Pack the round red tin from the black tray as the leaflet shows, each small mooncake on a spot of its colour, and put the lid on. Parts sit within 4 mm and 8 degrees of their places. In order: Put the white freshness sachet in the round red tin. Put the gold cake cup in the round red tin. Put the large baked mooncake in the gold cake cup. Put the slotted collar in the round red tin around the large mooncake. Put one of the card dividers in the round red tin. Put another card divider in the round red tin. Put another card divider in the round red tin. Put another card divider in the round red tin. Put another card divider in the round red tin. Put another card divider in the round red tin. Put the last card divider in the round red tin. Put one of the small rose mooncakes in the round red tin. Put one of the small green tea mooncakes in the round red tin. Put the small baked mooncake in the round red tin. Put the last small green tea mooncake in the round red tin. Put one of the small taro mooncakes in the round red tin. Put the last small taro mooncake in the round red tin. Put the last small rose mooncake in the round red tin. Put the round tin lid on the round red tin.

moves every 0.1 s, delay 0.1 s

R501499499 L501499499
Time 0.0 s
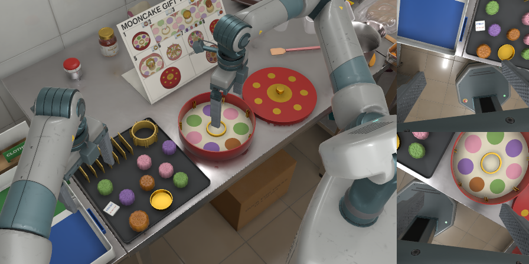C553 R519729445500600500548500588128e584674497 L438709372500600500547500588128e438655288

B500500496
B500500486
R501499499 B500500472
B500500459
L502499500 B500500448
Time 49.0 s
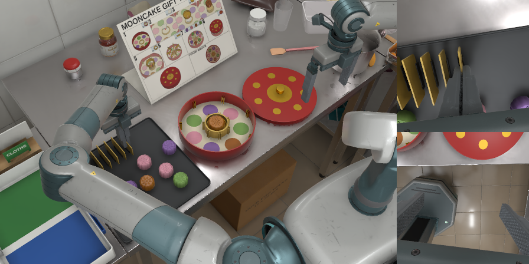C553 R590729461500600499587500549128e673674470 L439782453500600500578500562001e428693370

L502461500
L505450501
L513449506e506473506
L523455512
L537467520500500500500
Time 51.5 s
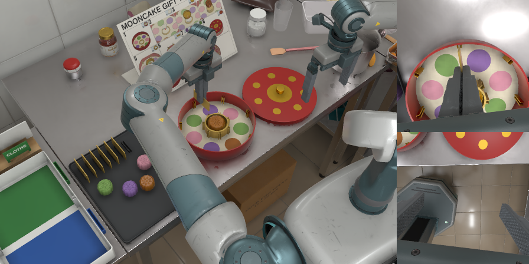C553 R590729461500600499587500549128e673674470 L501769488500600500578500563001e467688410

hold
hold
L499499498
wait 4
L500501498500499501500
L500503498
L500505498
L500506498
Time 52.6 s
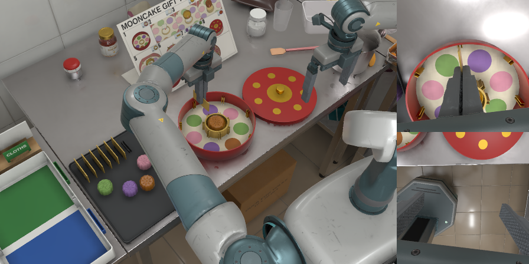C553 R590729461500600499587500549128e673674470 L501769488500600500577500563001e467688410

L499506498
L499506499
L499506499
L500507499
L500507498
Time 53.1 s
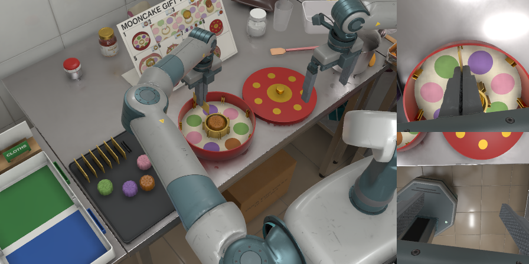C553 R590729461500600499587500549128e673674470 L501772488499600500577500563001e468690410

L499507498
L499506498
L499506499
L500506499
L500507498
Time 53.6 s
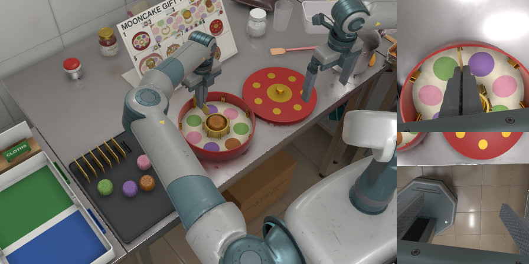C553 R590729461500600499587500549128e673674470 L501775488499600500577500563001e468692410

L500507498
L500507498
L499507499
L500507499
L500506499
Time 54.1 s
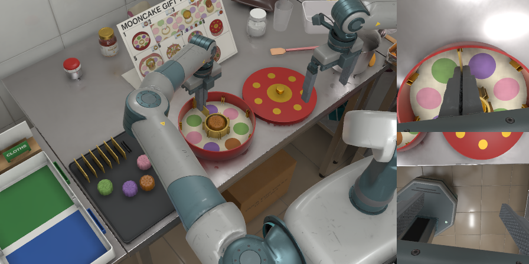C553 R590729461500600499587500549128e673674470 L501779488499600500577500563001e468694410

L500506498
L499506498
L499506498
hold
hold
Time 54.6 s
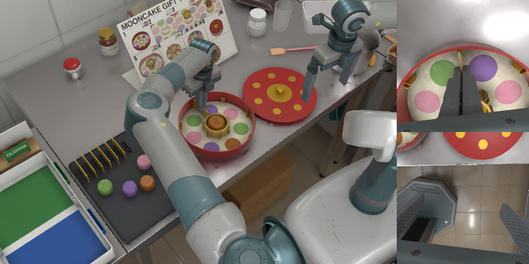C553 R590729461500600499587500549128e673674470 L501781488499600500577500563001e468695410

hold
L500500499500500500513
hold
hold
L500499498
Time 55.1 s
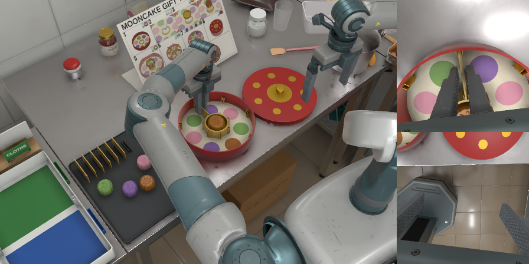C553 R590729461500600499587500549128e673674470 L501782488499600500577500563014e468696411

hold
hold
hold
L499487499
L499475499
L498461498
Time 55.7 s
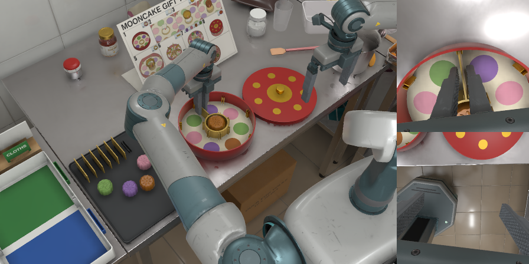C553 R590729461500600499587500549128e673674470 L501782487499600500577501563014e468695410

L495455495e497473498
L486458490
L474467483
L460479474
L448489468
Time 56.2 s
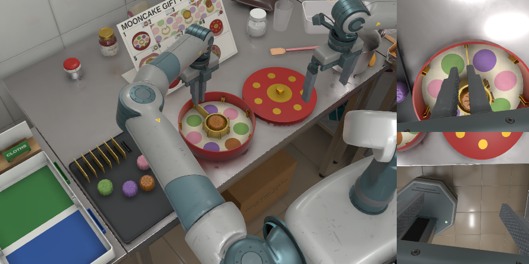C553 R590729461500600499587500549128e673674470 L497766485499600500577501563014e464685407

L441495463500501499500
L438498462
L437499461
L437499461
L437499460e464500459
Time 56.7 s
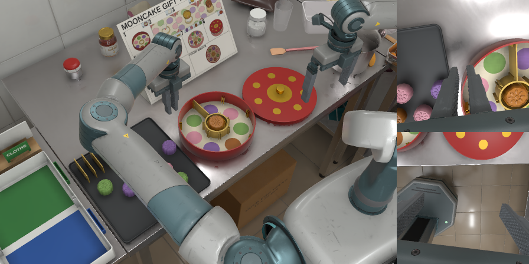C553 R590729461500600499587500549128e673674470 L474764472500600501578499563014e445683392

L437499460e467498458
L437500461
L439501462499501500500
L445505466
L453510470
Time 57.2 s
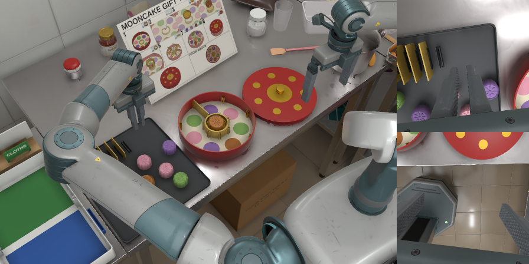C553 R590729461500600499587500549128e673674470 L449764457500600501578499562014e431683374

L465518478
L476524484500500500500
L486525491
L494521495
L498514497
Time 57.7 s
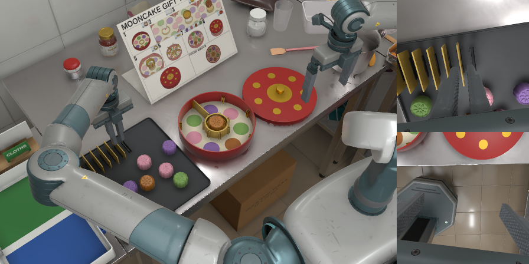C553 R590729461500600499587500549128e673674470 L435771448501600500579499562014e425688365

hold
hold
hold
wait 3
L501499500
hold
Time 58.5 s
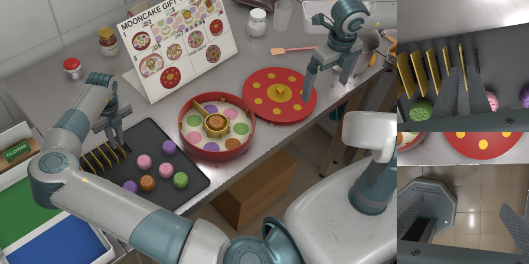C553 R590729461500600499587500549128e673674470 L434775448500600500579500562014e425690364

hold
hold
L500507500
L500515500500499500500
L500520500
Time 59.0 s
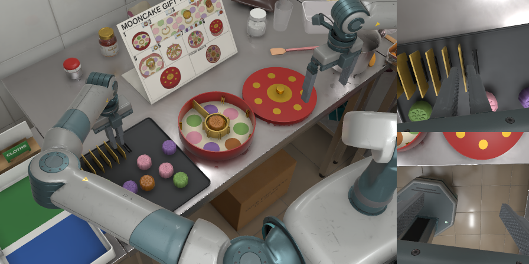C553 R590729461500600499587500549128e673674470 L434776448500600500579500562014e425690365

L500518500
L500512500
hold
hold
L500500499500500501486
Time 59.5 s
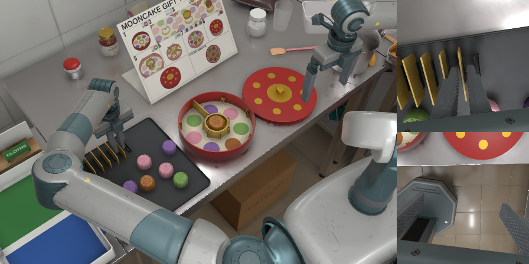C553 R590729461500600499587500549128e673674470 L434782448500600500578500563014e425693366

hold
hold
hold
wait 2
L501488499e501493501
L501476499e501486501
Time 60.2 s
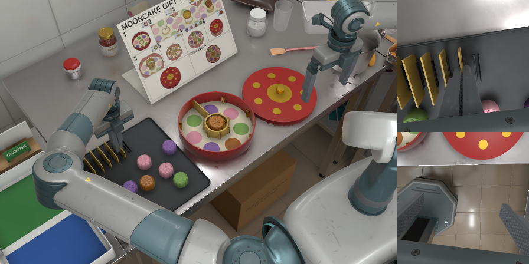C553 R590729461500600499587500549128e673674470 L434782448500600500578500563001e426693366

L502459499500499500500e501478500
L505449501500497500500
L516448505500491500500
L529456510500485500500
L544468516500480499500
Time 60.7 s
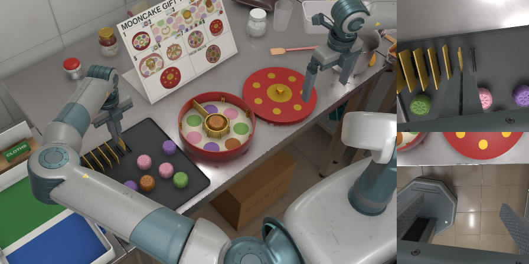C553 R590729461500600500587500549128e673675470 L435768449500600500576500565001e426685365

L555480521500477500500
L562489523500476500500e523490535
L566494524500476500500e527491539
L567497524500476499500e529493539
L567498524500476499500
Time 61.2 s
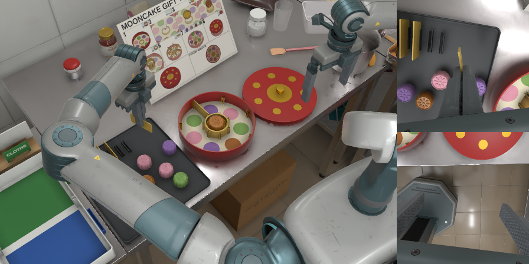C553 R590729461500600499587500549128e673674470 L457759458500600500552500585001e433679376

L566499524501476499500
L564500524501476500500
L557504521501476500500
L548508517500477500500
L536515512500480499500
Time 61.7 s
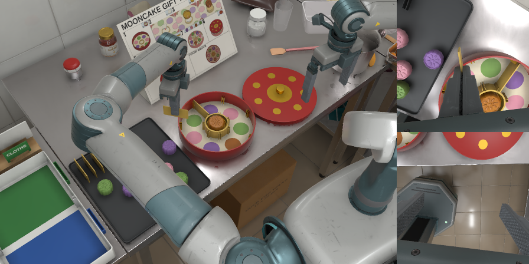C553 R590729461500600499587500549128e673674470 L483759468500600500521500598001e446677392

L524520508501484499500
L513522504501489499500
L506520501
L502513499
hold
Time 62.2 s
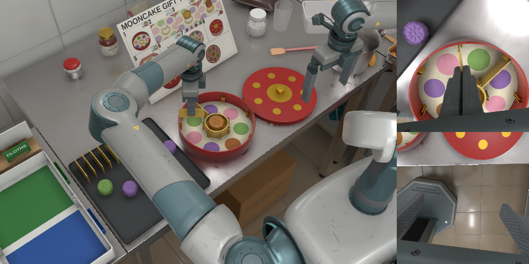C553 R590729461500600499587500549128e673674470 L493767472500600500500500600001e452682398

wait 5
L499499498
hold
hold
hold
L499500499
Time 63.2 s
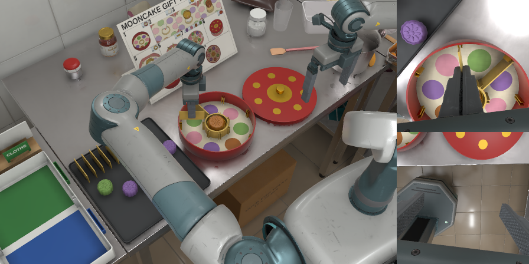C553 R590729461500600499587500549128e673674470 L493769471501600500499500600001e452683398

L499501499500500501500
L500503499
L500505498
L500506498
L500507498
L499507499
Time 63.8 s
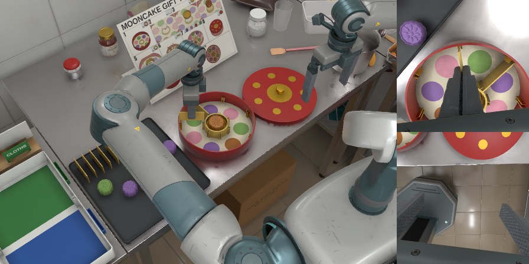C553 R590729461500600499587500549128e673674470 L493770472500600500499500600001e452683399

L499507499
L499506499
L500506498
L500506498
L500507498e503503503
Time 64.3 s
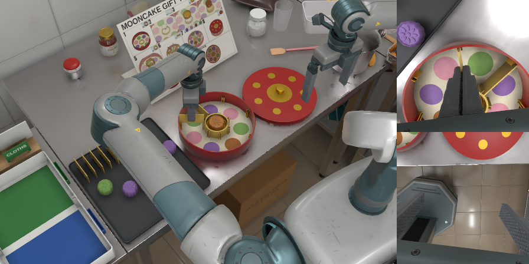C553 R590729461500600499587500549128e673674470 L493773472500600500499500600001e452685399

L500507499
L500507499
L500506499
L500507498
L500507498
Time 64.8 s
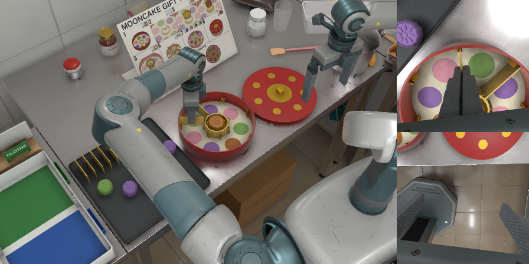C553 R590729461500600499587500549128e673674470 L493777472500600500499500600001e453686399

L500507499
L500507499
L500506499
L499506499
L499506499
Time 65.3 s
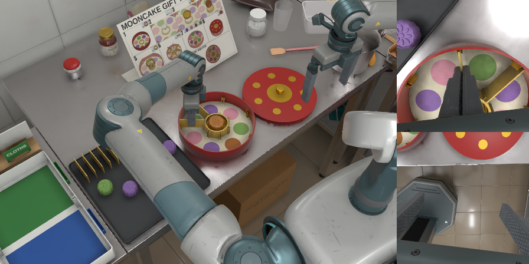C553 R590729461500600499587500549128e673674470 L493780472500600500499500600001e453688400

L499506498
L500504498
hold
hold
L500500499
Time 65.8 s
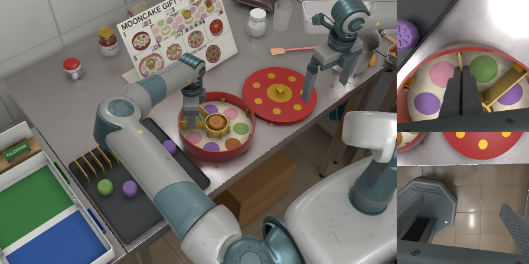C553 R590729461500600499587500549128e673674470 L493782471500600500499500600001e453690400

hold
hold
L500500499500500500513
hold
hold
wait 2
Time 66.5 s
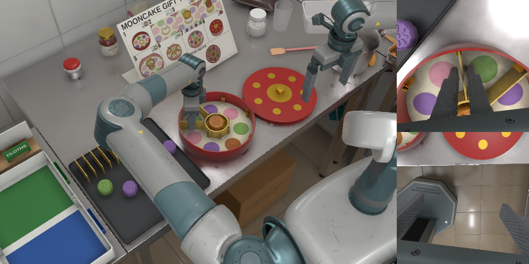C553 R590729461500600499587500549128e673674470 L493782472500600500499500600014e453690400

hold
L499489498
L499477498
L499464498
L497456497500502500500
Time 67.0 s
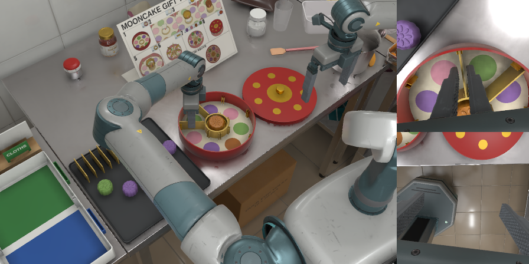C553 R590729461500600499587500549128e673674470 L493779472500600500499500600014e453688400

L488458493500506500500
L477465489500512500500
L462477483499516500500
L451487478500520500500
L442494473500521500500e468499467
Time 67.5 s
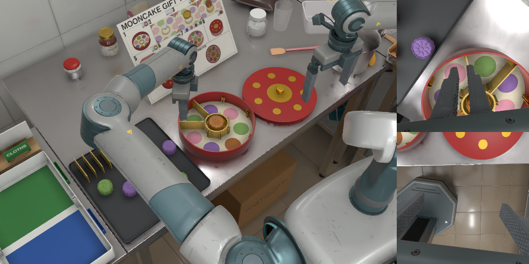C553 R590729461500600499587500549128e673674470 L485765468499600500513500599014e448680394

L438498471500521500500e467501463
L437499471499522500500e469503462
L437499471499522500500e472505464
L436499471500522500500e473506463
L436500471500521500500e475506462
